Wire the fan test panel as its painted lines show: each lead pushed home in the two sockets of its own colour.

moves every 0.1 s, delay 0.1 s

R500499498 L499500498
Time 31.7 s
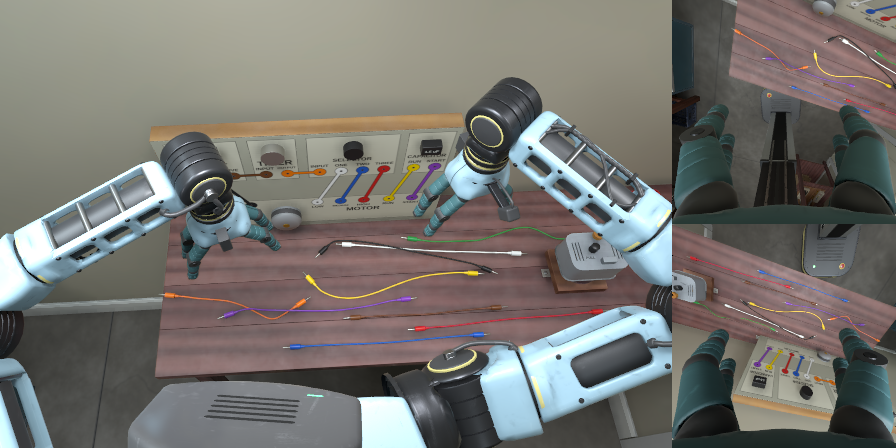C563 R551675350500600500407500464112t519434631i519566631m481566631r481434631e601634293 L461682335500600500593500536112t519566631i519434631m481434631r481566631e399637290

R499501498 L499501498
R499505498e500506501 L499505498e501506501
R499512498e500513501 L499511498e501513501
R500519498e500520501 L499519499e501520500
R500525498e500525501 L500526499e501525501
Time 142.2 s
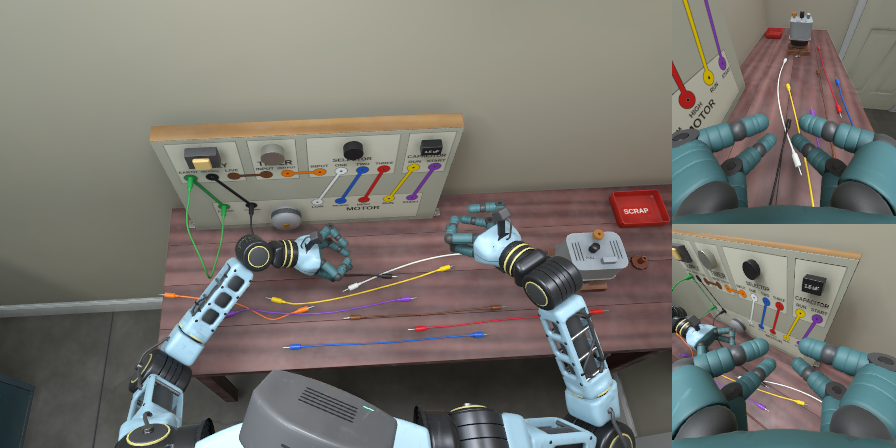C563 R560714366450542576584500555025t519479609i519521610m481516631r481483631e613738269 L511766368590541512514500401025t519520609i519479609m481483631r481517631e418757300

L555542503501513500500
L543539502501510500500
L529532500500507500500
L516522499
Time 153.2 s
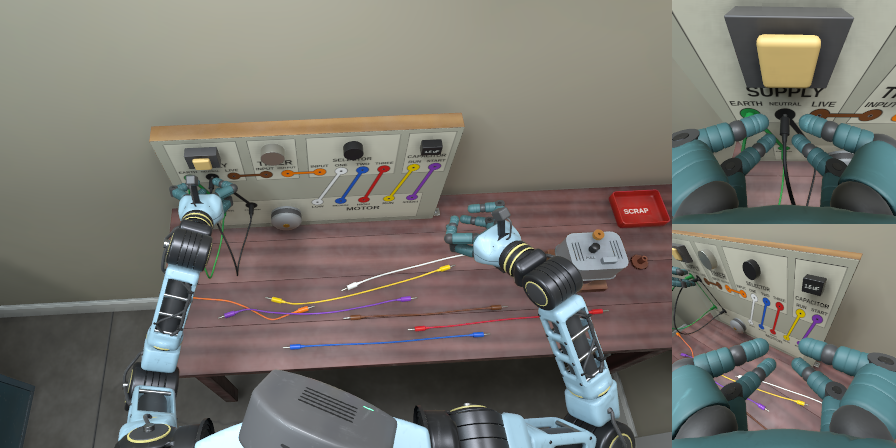C563 R559714366450542576584500555025t519479609i519521610m481516631r481483631e613738269 L434732395496546589600500505025t519520609i519479609m481483631r481517631e412759295

Lm500511498r500489498
hold
Lm500507498r500491498
Lm500510497r500489497
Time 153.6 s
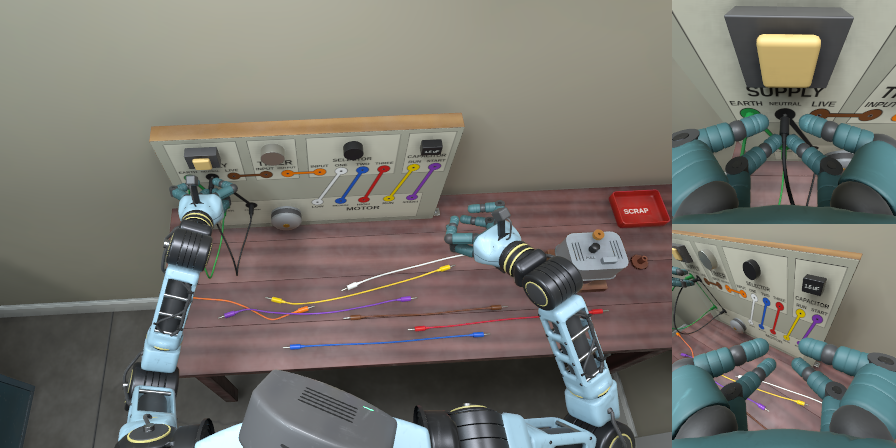C563 R559714366450542576584500555025t519479609i519521610m481516631r481483631e613738269 L434732395496546589600500505025t519520609i519479609m481491630r481510630e412759295

Lm500513495r500488496
Lm500514494r500486494
Lm500515492r500485492
hold
hold
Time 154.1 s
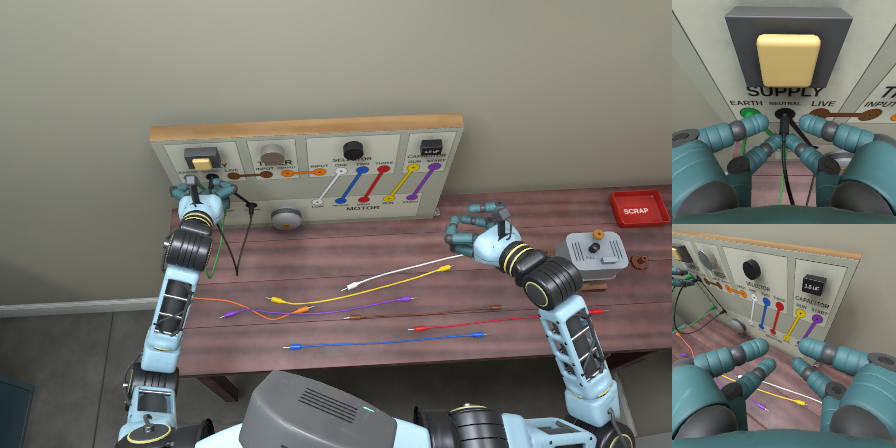C563 R559714366450542576584500555025t519479609i519521610m481516631r481483631e613738269 L434732394496546589600500505025t519520609i519479609m481492631r481508631e412759295

hold
L499500503
L499500508
L498500511e499495507
L498500513
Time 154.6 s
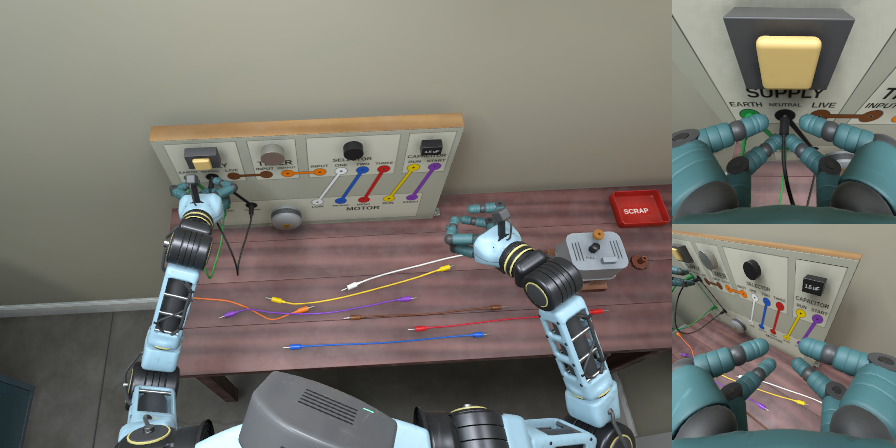C563 R559714365450542576584500555025t519479609i519521610m481516631r481483631e613738269 L434732395496546589600500505025t519520609i519479609m481492630r481508630e412758295

L498501513m500506498r500494498
L498501512m500509497r500491497
L498501512m500511497r500489497
L498501511
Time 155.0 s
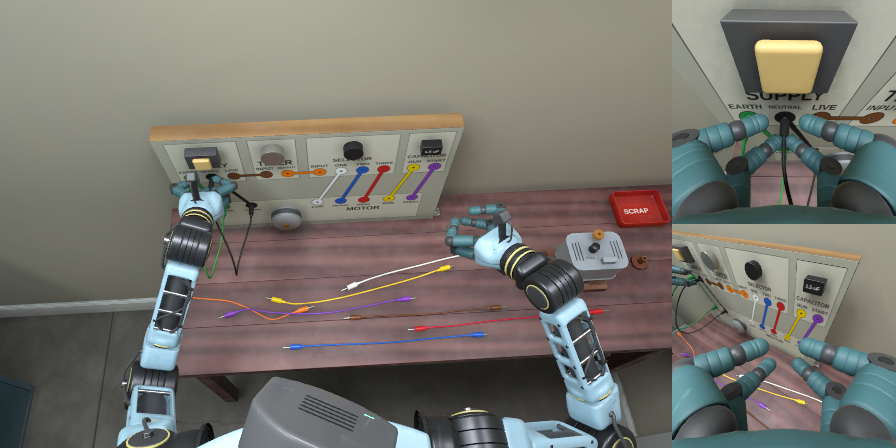C563 R559714364450542576584500555025t519479609i519521610m481516631r481483631e613738269 L434732396496547588600500505025t519520609i519479609m481492630r481508630e412757297

L498501508r500490497
L498501505m500512496r500489497
L499501502
L499500500
L499500500
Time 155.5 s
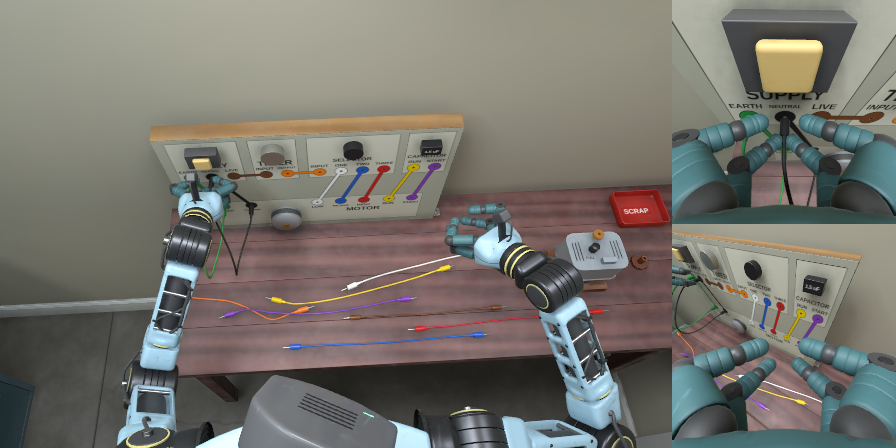C563 R559714365450542576584500555025t519479609i519521610m481516631r481483631e613738269 L434732396496547588600500505025t519520609i519479609m481492631r481509631e412758296

hold
Lm500506496r500493496
Lm500508495r500491495
Lm500510494r500489494
Lm500513493r500486493
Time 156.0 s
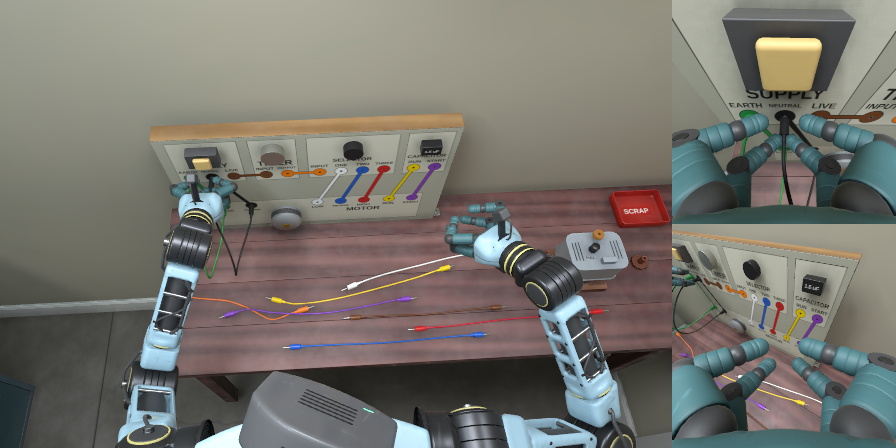C563 R560714365450542576584500555025t519479609i519521610m481516631r481483631e613738269 L434732395496546588600500505025t519520609i519479609m481492630r481509630e411758296

Lm500514493r500485493
L499500505
L499500509
L498500512
L498501514
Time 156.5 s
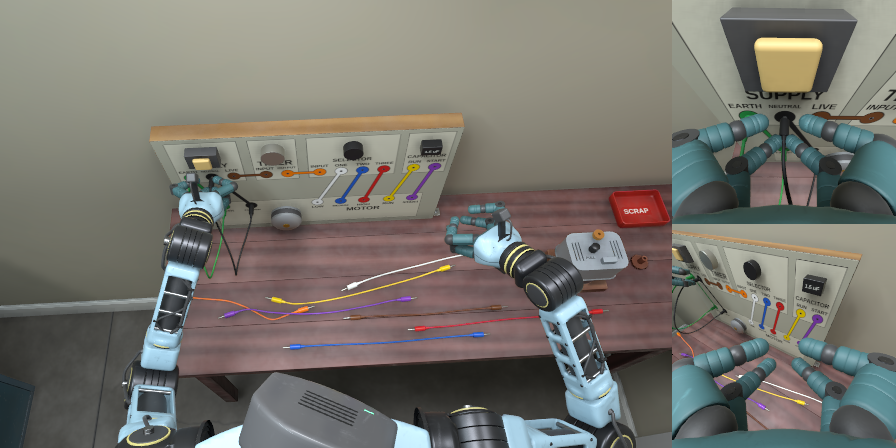C563 R559714365450542576584500555025t519479609i519521610m481516631r481483631e613738269 L434732396496547588600500505025t519520609i519479609m481492629r481508630e412758296

L497501515m500507499r500494499
L497501515m500509499r500491498
L497501515m500508500r500491499
Lr500491499
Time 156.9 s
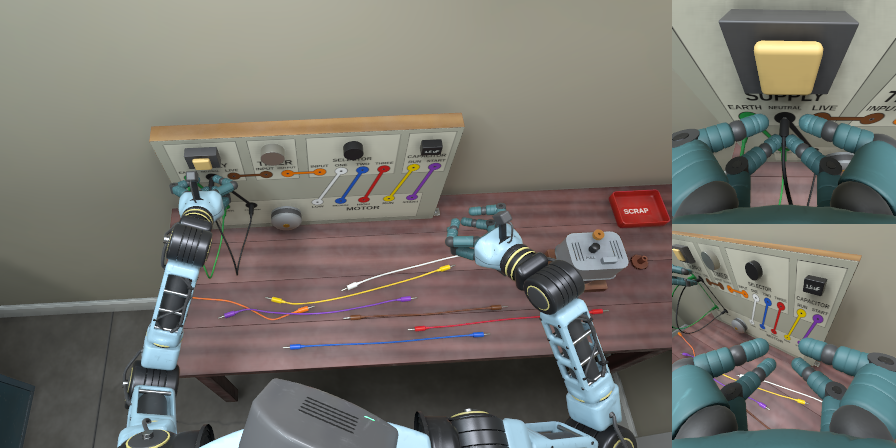C563 R560714364450542576584500555025t519479609i519521610m481516631r481483631e613738269 L434732396496547588600500505025t519520609i519479609m481492630r481509630e412757297

Lm500509499
L498501512m500512496r500489497
L498501507
L498500503
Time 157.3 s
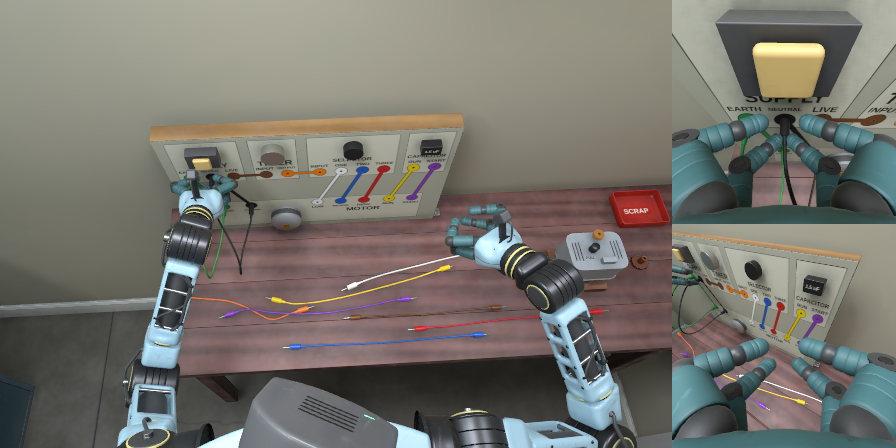C563 R560714364450542576584500555025t519479609i519521610m481516631r481483631e613738269 L434732397496547588600500505025t519520609i519479609m481493631r481510631e412757297

L499500499
L499500496
L499500496
Lm500503497r500493496
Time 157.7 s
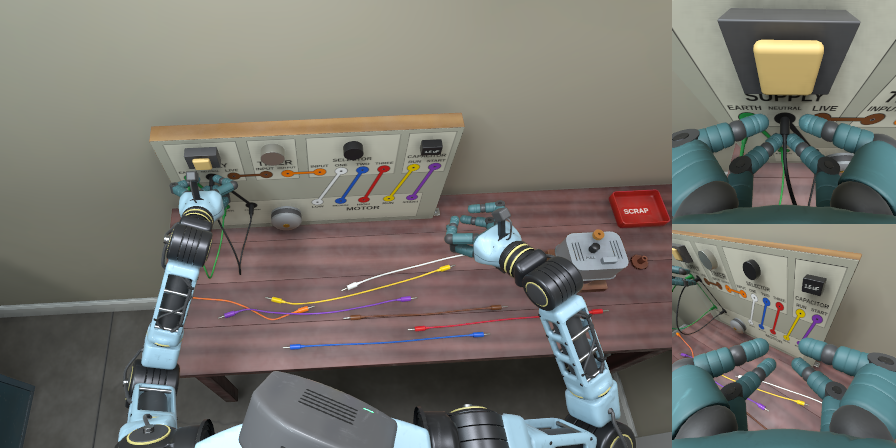C563 R560714366450542576584500555025t519479609i519521610m481516631r481483631e613738269 L434733396496547588600500505025t519520609i519479609m481493632r481510632e412758296

Lm500502497r500492496
Lm500501497r500491495
Lm500504496r500489494
Lm500508495r500487494
Lm500496498r500501498
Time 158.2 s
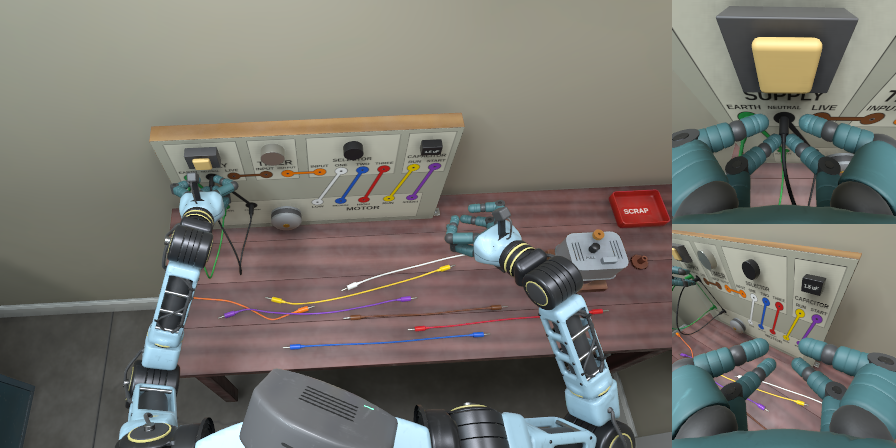C563 R560715366450542576584500555025t519479609i519521610m481516631r481483631e613738269 L435733396496546589600500505025t519520609i519479609m481490630r481508631e412758296

Lm500493499r500507499
Lm500493499
L499499498m500492501r500507499
Lm500497502r500505501
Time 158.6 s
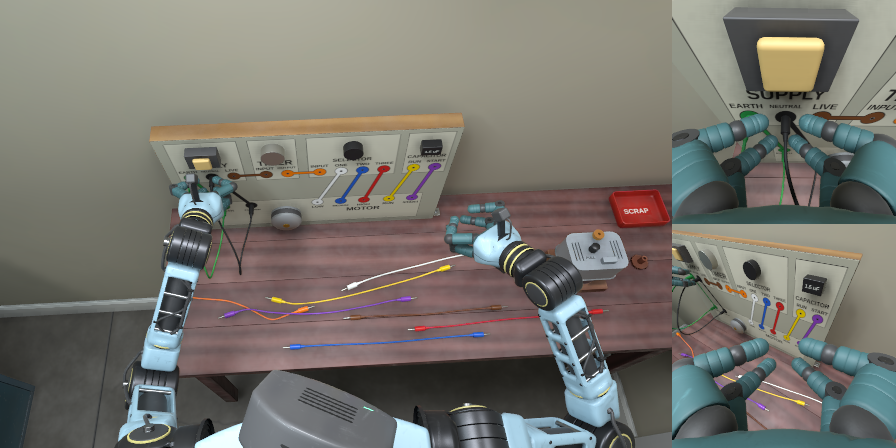C563 R559714365450542576584500555025t519479609i519521610m481516631r481483631e613738269 L434732396496546589600500505025t519520609i519479609m481485629r481514630e412758295

Lm500499502r500503501
Lr500500501
Lm500501501
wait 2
R493513499500494500500 L500489488
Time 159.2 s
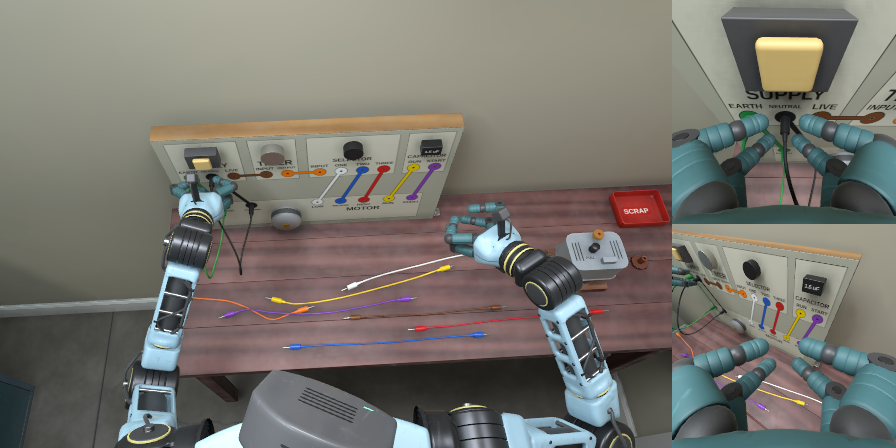C563 R559714366450542576584500555025t519479609i519521610m481516631r481483631e613738269 L434733396496546589600500505025t519520609i519479609m481483631r481517631e412758296

R486527500500488500500 L500479477500501500500e492497500
R478542498500482500500 L498468465501504500500
R472550495500479500500 L494462459500508500500
R468554491500477500500 L486460458500513500500
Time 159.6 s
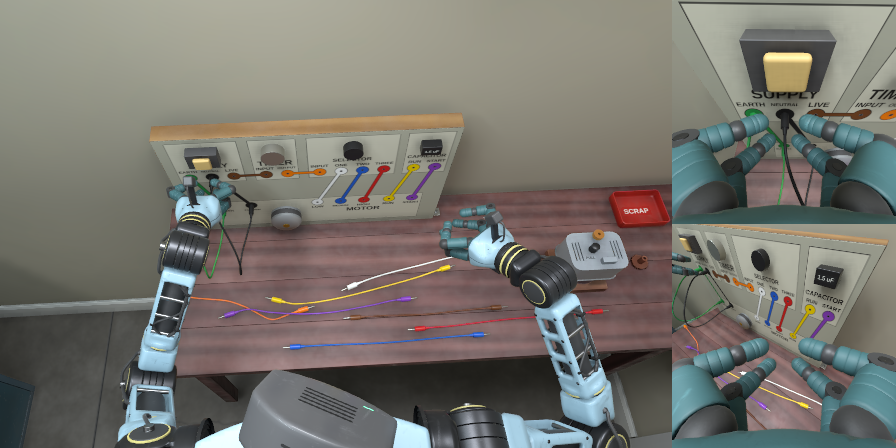C563 R555723366441542569576500565025t519479609i519521610m481516631r481483631e610742267 L434726389498546589600499503025t519520609i519479609m481483631r481516631e409757295

R465555489500476500500 L477461459500518501500
R464554486500476500500 L465471462500523501500
R463552484500476500500 L457481463500526501500
R462551481500476500500 L457491458502526500500
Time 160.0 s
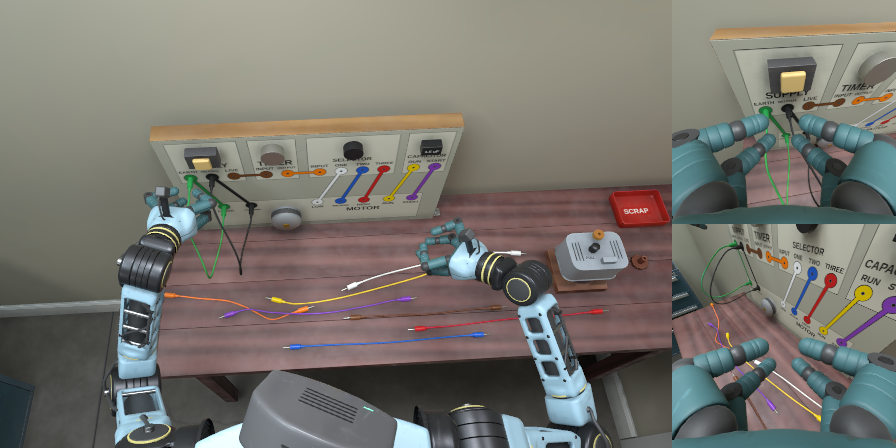C563 R545739363427542553559500581025t519479609i519521610m481516631r481483631e607746267 L429716378512546588599500487025t519520609i519479609m481483631r481516631e404756293

R461551480500475500500 L462496453503524499500
R461550478500475500500 L473499456504519499500
R461549476500475500500 L483500463503513499500
R462548475500475499500 L492501475502508500500
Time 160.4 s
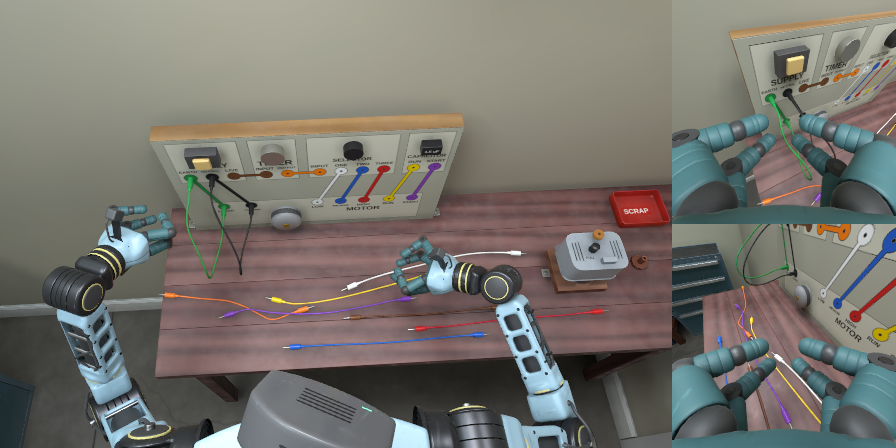C563 R532756357415542532535500594025t519479609i519521610m481516631r481483631e603751269 L417714365535544583592500462025t519520609i519479609m481483631r481516631e399758284

R462548474500476499500 L497501485
R464549474500476499500
R467549475500478500500
R475544481500483500500
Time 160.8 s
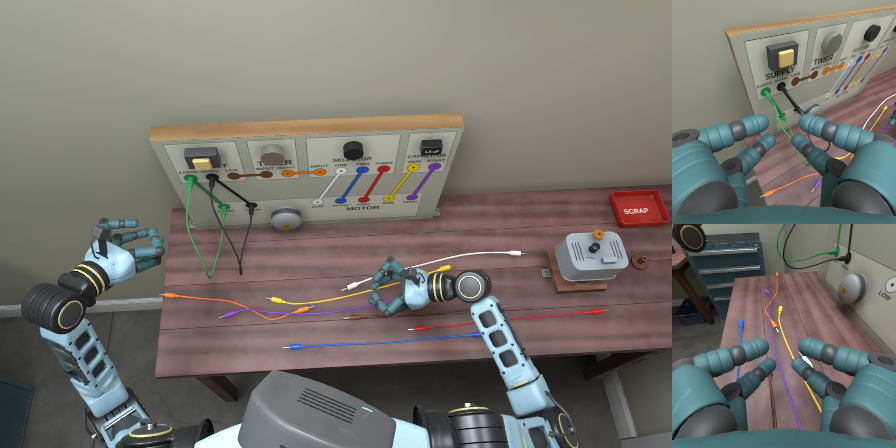C563 R520772348410542508509500600025t519479609i519521610m481516631r481483631e598756273 L415714359540542581590501455025t519520609i519479609m481483631r481516631e399759281

R484536487500489500500
R492524492
R497513496 L500499499
R499506498
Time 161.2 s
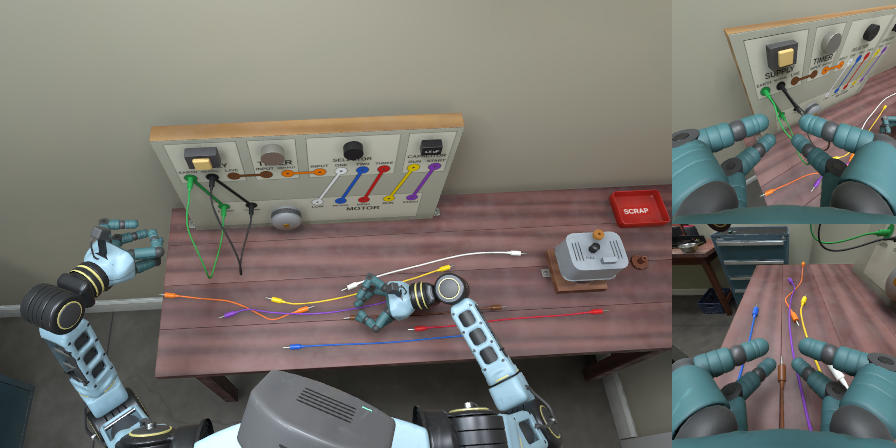C563 R513784343409542494494500600025t519479609i519521610m481516631r481483631e592760275 L415714358540542581589501455025t519520609i519479609m481483631r481516631e399759281

hold
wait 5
L501500499
hold
hold
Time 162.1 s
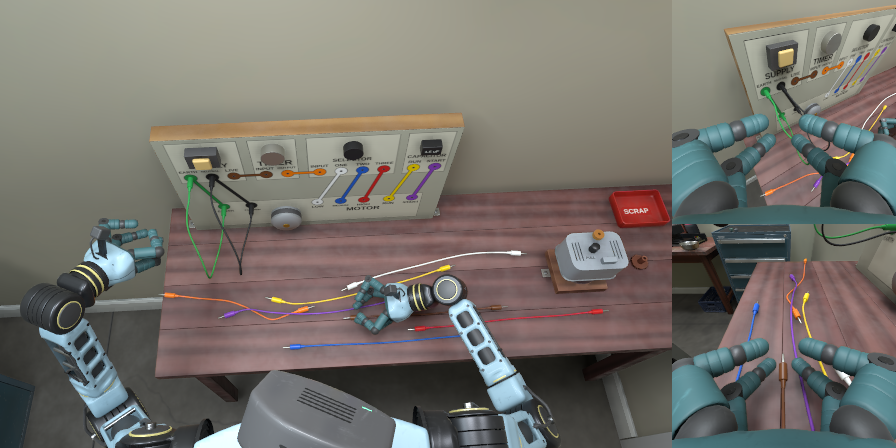C563 R513786343410542494493500600025t519479609i519521610m481516631r481483631e592760276 L415714358540542581589501455025t519520609i519479609m481483631r481516631e399759281

R500506498 L501499498
R500512497
R500515497
R500515498
R500512499
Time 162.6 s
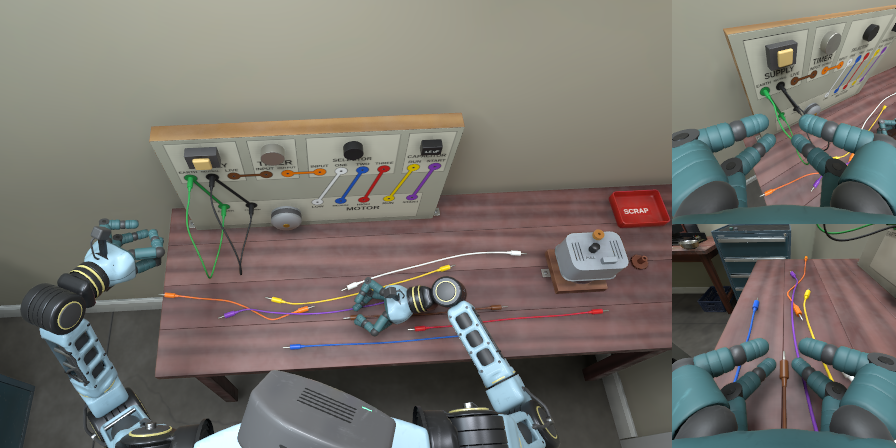C563 R513789343410542494493500600025t519479609i519521610m481516631r481483631e591761275 L415714358540542581589501455025t519520609i519479609m481483631r481516631e399759281

R500509499
hold
hold
hold
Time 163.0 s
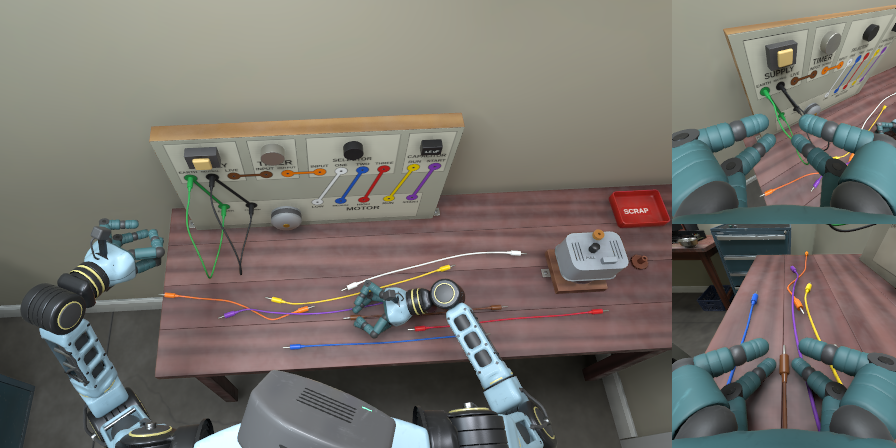C563 R513792343410542494493500600025t519479609i519521610m481516631r481483631e590762275 L415714358540542581589501455025t519520609i519479609m481483631r481516631e399759281

hold
Rm500493500r500507500
hold
hold
Rm500496500r500505500
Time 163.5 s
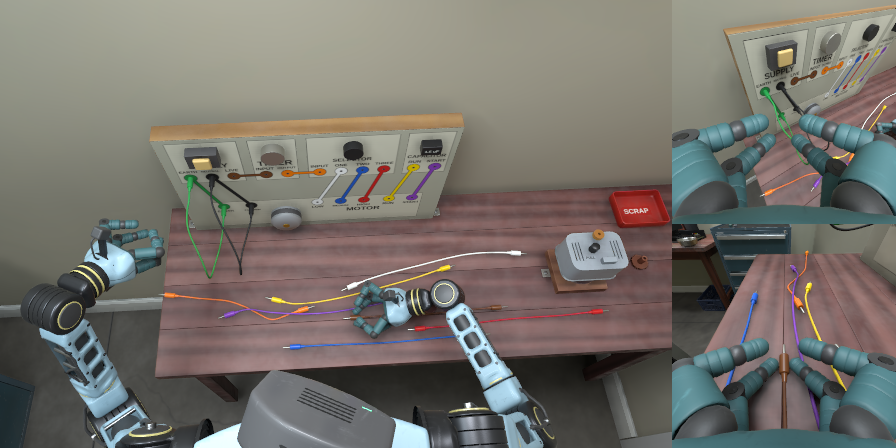C563 R513792342410542494493500600025t519479609i519521610m481513631r481487631e590762275 L415714358540542581589501455025t519520609i519479609m481483631r481516631e399759281

Rm500493499r500507499
Rm500491498r500510499
Rm500489497r500511498
Rm500487495r500513496
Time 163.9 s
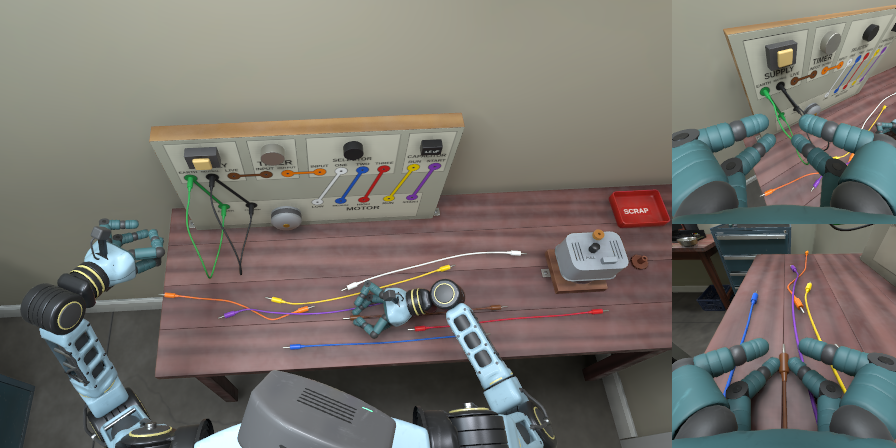C563 R513792342410542494493500600025t519479609i519521610m481512632r481488632e590762275 L415714358540542581589501455025t519520609i519479609m481483631r481516631e399759281

Rm500487494r500513494
Rr500511495
hold
hold
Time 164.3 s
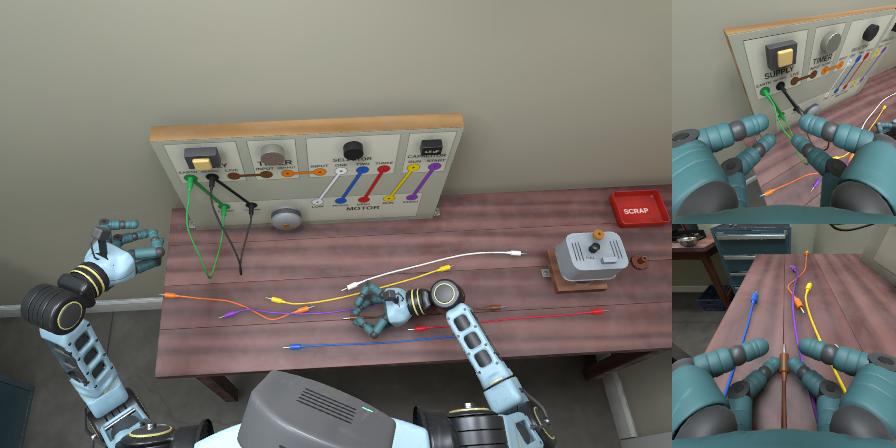C563 R513792342410542494493500600025t519479609i519521610m481511632r481489633e590761275 L415714358540542581589501455025t519520609i519479609m481483631r481516631e399759281

hold
Re505496503
Re513489508
R500500500501500500500e520482513
R500499500e522479514
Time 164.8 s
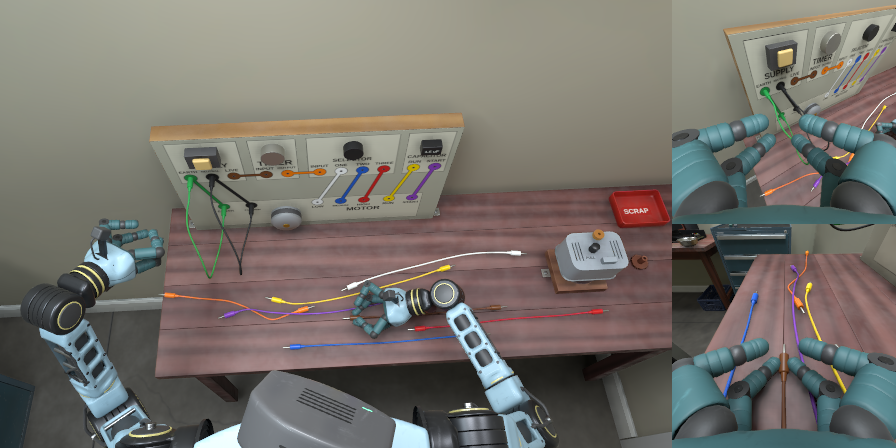C563 R513792342410542494493500600025t519479609i519521610m481511632r481488633e592760276 L415714358540542581589501455025t519520609i519479609m481483631r481516631e399759281

R497488502500504500500e520480510
R492476505500509500500
R484470509500515499500 L500500499
R479469512500520499500
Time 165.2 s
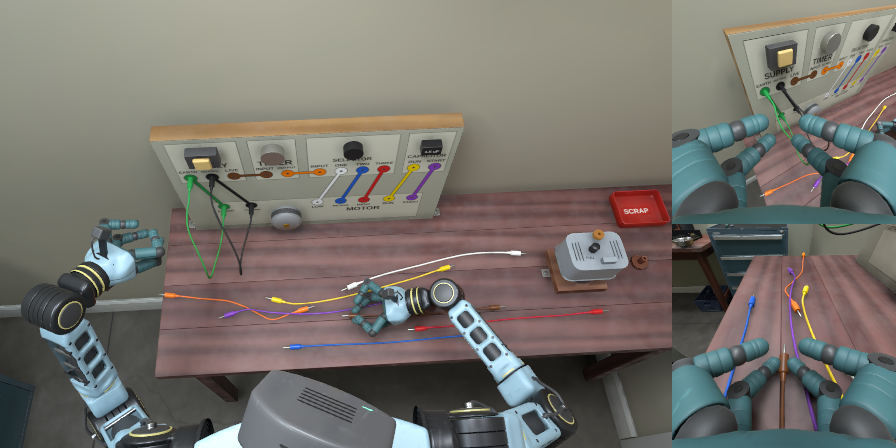C563 R512789344410543497497500600025t519479609i519521610m481511632r481488633e598754279 L415714358540542581589501455025t519520609i519479609m481483631r481516631e399759281

R475472515500523500500
R474473518500524500500
R473473519501524501500
R472473520501524501500
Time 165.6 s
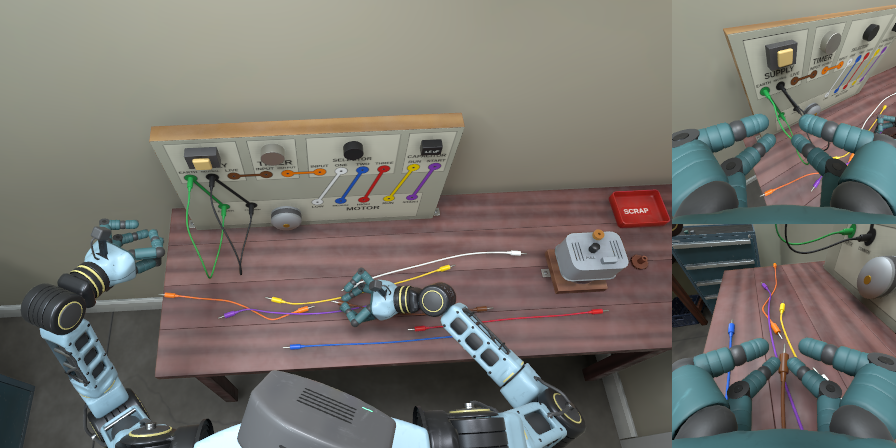C563 R504780350413545520523500597025t519479609i519521610m481511632r481488633e600753279 L415714358540542581589501455025t519520609i519479609m481483631r481516631e399760281

R472471520501524501500
R471470520501525501500
R472468521501525500500
R472468523501526500500
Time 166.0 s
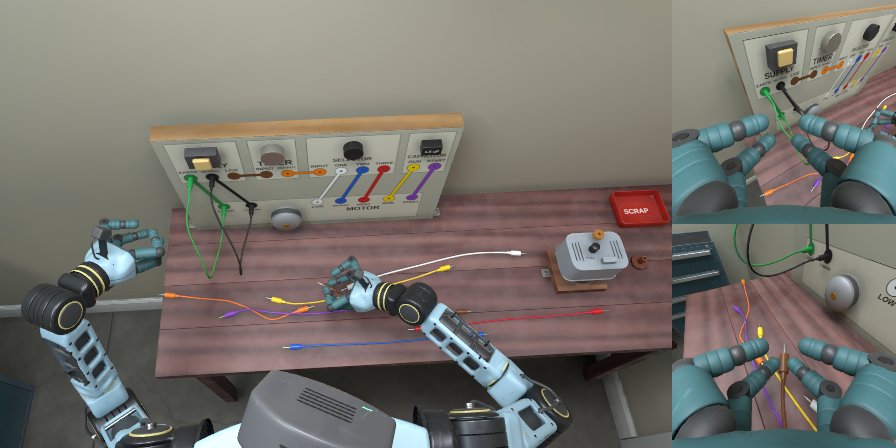C563 R496772356419544539544500590025t519479609i519521610m481511632r481488633e595756281 L415714358540542581589501455025t519520609i519479609m481483631r481516631e399760281

R473467524500526500500
R474467524500527500500
R474466524500527500500
R474465523500526500500
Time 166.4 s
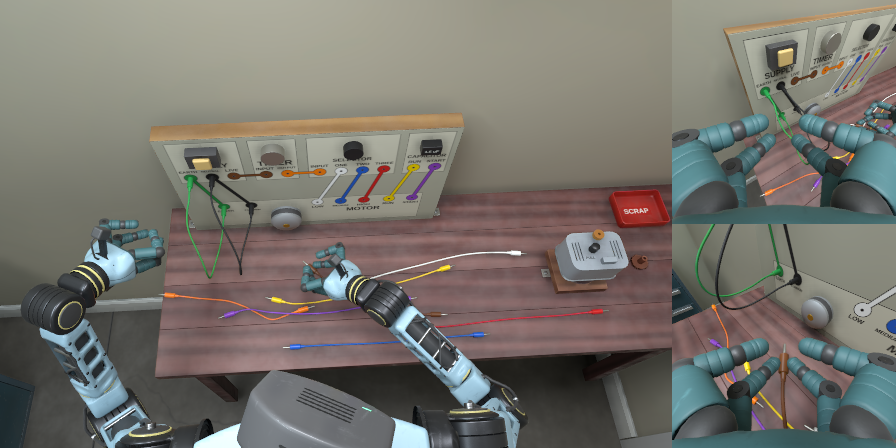C563 R487763364433545559566500575025t519479609i519521610m481511632r481488633e577766283 L415714358540542581589501455025t519520609i519479609m481483631r481516631e399759281

R473464523500526500500
R473464523500526500500
R475464522500525500500
R476466520500523500500e442483527
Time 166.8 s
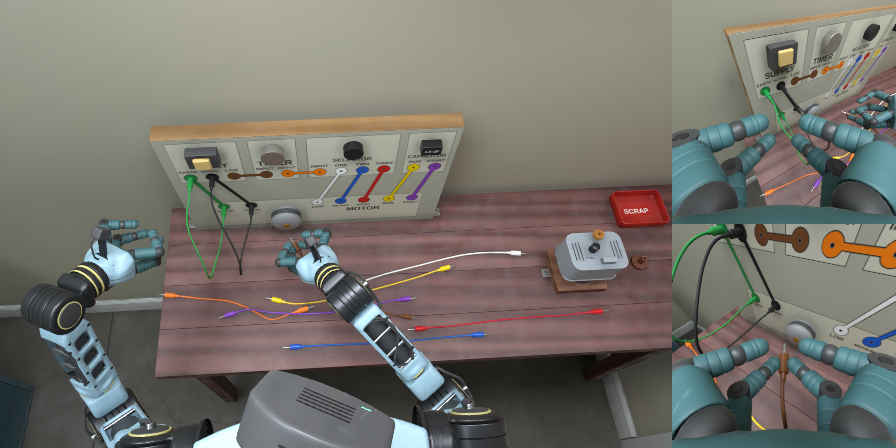C563 R479752372452545575584500554025t519479609i519521610m481511632r481488633e554769289 L415714358540542581589501455025t519520609i519479609m481483631r481516631e399759281

R478469519500521500500e451479528
R480471518500520500500e460475531
R482475518500517500500e468473531
R485477517500515500500e476471532
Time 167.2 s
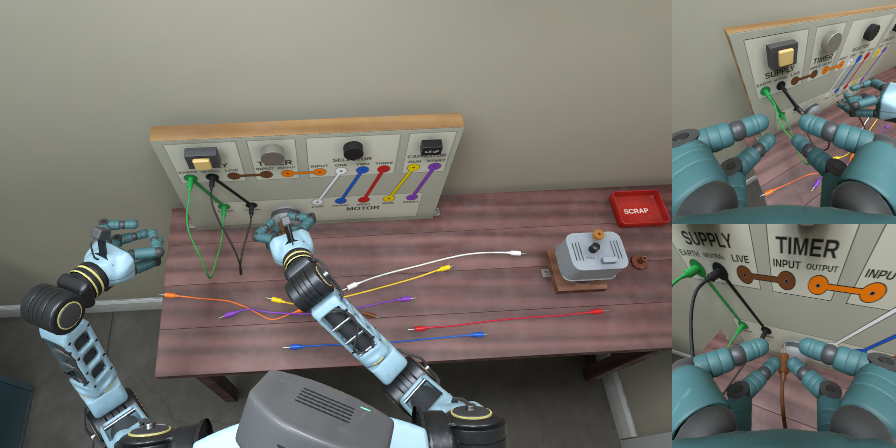C563 R471742379471545584595500533025t519479609i519521610m481511632r481488633e537764298 L415714358540542581589501455025t519520609i519479609m481483631r481516631e399760281

R487480517500514500500e482470531
R488482517500512500500e485469529
R490484516500511500500e488470526
R492486516500509500500e488474520
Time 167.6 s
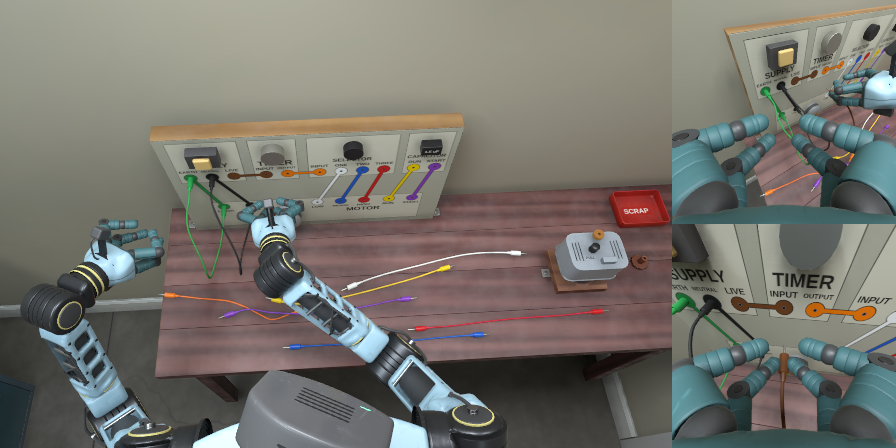C563 R467736385485545588599500517025t519479609i519521610m481511632r481488633e531754308 L415714358540542581589501455025t519520609i519479609m481483631r481516631e399760281

R494489515500507500500e490478516
R495492515500505500500e493481513
R497495513e497484512
R499497510e500487510
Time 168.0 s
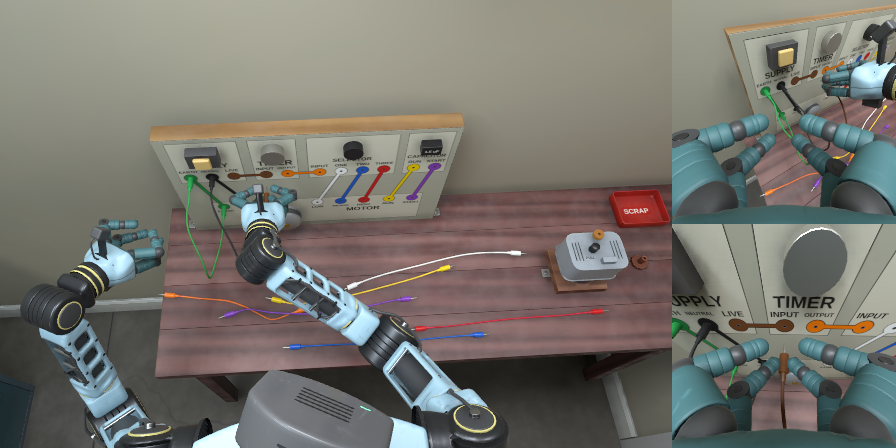C563 R464732391493545589600499508025t519479609i519521610m481511632r481488633e527747314 L415714358540542581589501455025t519520609i519479609m481483631r481516631e399760281

R500498507500501500500e501491507
hold
hold
hold
